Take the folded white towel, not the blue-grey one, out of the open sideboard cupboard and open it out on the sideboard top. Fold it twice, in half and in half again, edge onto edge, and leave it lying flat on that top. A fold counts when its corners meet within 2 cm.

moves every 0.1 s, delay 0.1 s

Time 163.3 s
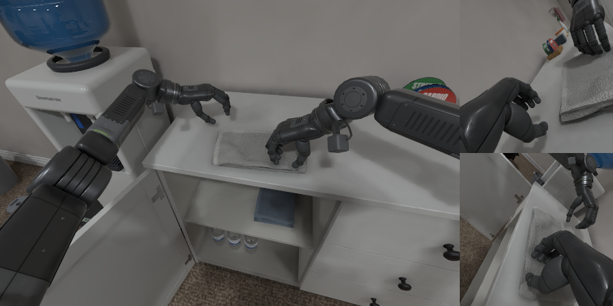C544 R529601345502600506410499544030t515524624i521569625m504569625r487570621l472572609e597552270 L487596393548587510415549482036t515479624i521427625m504428625r487427622l473425609e426572312

R489484500
R485484501
R485487501
R491493500
hold
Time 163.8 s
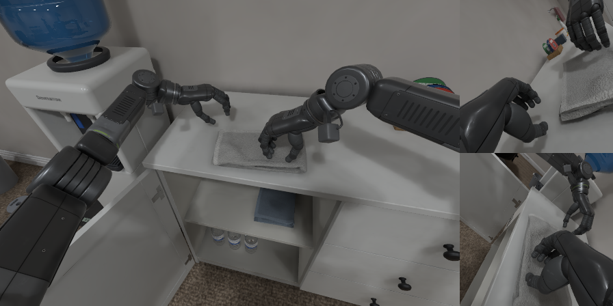C544 R525596345502600506410499544030t515524624i521569625m504569625r487570621l472572609e593549272 L487596393548587510415549482036t515479624i521427625m504428625r487427622l473425609e426572312

R501499499
hold
hold
hold
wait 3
L503499493500499499500
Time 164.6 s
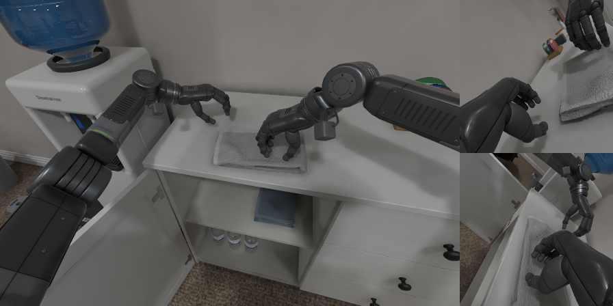C544 R523595346502600506410499544030t515524624i521569625m504569625r487570621l472572609e593549273 L487596393548587510415549482036t515479624i521427625m504428625r487427622l473425609e426572312

L505500486e483509494
R501499498 L507501479
L508500477
L508503481
L506505487
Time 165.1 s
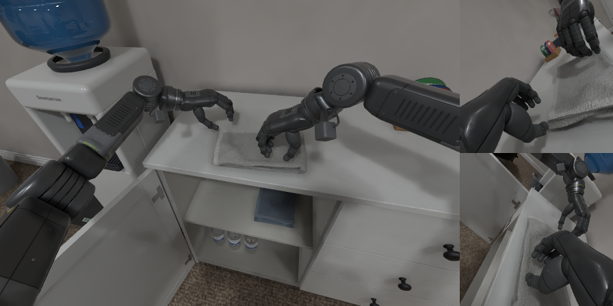C544 R523595345502600506410499544030t515524624i521569625m504569625r487570621l472572609e593549273 L490597385549587511415550481036t515479624i521427625m504428625r487427622l473425609e418577308

L504508493
L502507496
L502505498
L501502498
hold
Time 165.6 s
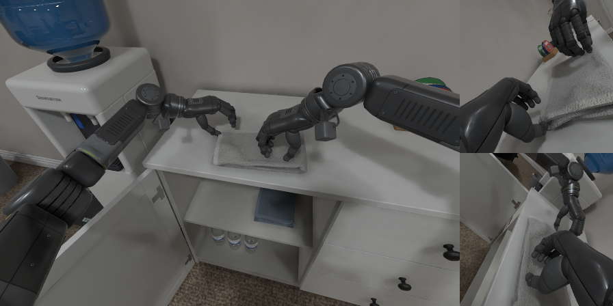C544 R523595346502600506410499544030t515524624i521569625m504569625r487570621l472572609e593549273 L491601383549586511416550481036t515479624i521427625m504428625r487427622l473425609e415580307

hold
hold
L501499501t500501501
L502499502
L502499503
L502499503
